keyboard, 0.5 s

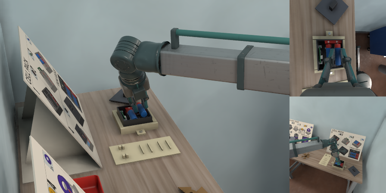R -39 608 1216, 9 86 50, 94 -24 25, 17. Camera 662, -2 43 90, 100 4 0

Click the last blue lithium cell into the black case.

> f1 z15
